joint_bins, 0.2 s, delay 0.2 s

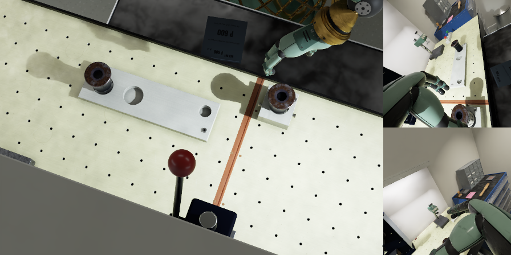R joints 159 18 77 114 83 44 -14, 337 111 440, 23 91 -36, 96 -28 -9, 81, tips 13 -10 103, 18 89 104, 3 90 105. L joints 132 24 -80 103 87 -79 -130, 263 463 166, 1 1 -100, -100 7 -1, 65, tips 13 0 104, 18 -78 105, 3 -78 105. Torso joints 774. Camera 573 786 1182, -9 -27 -96, -91 42 -3

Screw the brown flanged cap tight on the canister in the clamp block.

128 129 128 129 128 128 128 255 128 128 128 128 128 128 128 128 128 128 127 128 129 128 128 128 205 128 128 128 128 128 128 128 128 128 128
